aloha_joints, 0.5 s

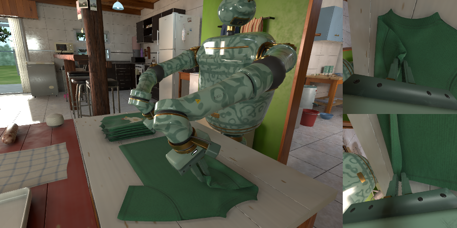R joints 85 -1 -95 52 157 -122 10, 440 13 26, -65 5 -76, 76 -7 -65, 10. L joints 95 27 -109 44 152 -125 -35, 543 321 29, -50 3 -87, 86 -6 -50, 12. Torso joints 263. Base. Camera 876 643 338, -55 -79 -29, -82 57 2
[1.651, 0.474, -1.908, 0.766, 2.652, -2.175, -0.613, 0.11, 1.490, -0.014, -1.661, 0.900, 2.745, -2.135, 0.172, 0.09, 0.263, 0.000, 0.000, 0.000]

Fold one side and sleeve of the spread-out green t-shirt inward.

[1.658, 0.477, -1.909, 0.772, 2.660, -2.183, -0.605, 0.32, 1.501, -0.008, -1.660, 0.914, 2.756, -2.140, 0.184, 0.32, 0.263, 0.000, 0.000, 0.000]
